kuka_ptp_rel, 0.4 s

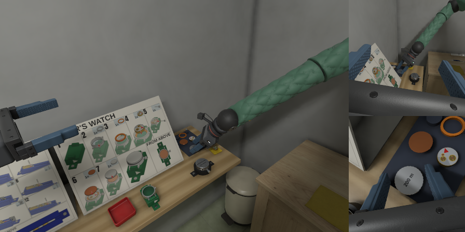R joints 77 45 -115 105 -144 21 44, 762 -113 23, 44 53 -72, 77 -64 0, 57. L joints 4 34 16 130 -72 69 -51, 579 289 412, 33 -94 -7, -93 -31 -20, 110. Torso joints 839. Camera 162 190 588, 81 -30 -51, -41 -91 -11

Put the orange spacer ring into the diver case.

R: PTP_REL {A1 10.48, A2 -3.22, A3 -10.35, A4 -2.04, A5 12.68, A6 -8.09, A7 -8.82}
R: GRIP(50.1)
L: PTP_REL {A1 0.06, A2 0.01, A3 -0.04, A4 -0.06, A5 0.00, A6 0.00, A7 0.01}
